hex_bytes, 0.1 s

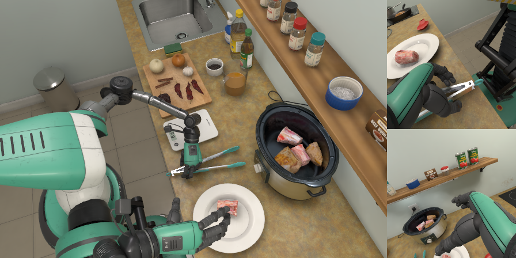R -43 691 274, 32 56 77, 94 -13 -30, 96, tips 15 -12 123, 21 106 124, 4 106 125, -13 107 122, -28 104 102. L -143 1195 641, -33 94 -9, -24 1 97, 42, tips 15 -19 124, 24 -75 125, 6 -75 125, -10 -40 66, -22 -39 59. Camera 1216, -7 81 58, 100 8 0

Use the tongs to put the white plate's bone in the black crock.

800800800800800800000800800800800800800800800800800800800800800800800800800800800800AAB800800800800800800800800800800800800800800800
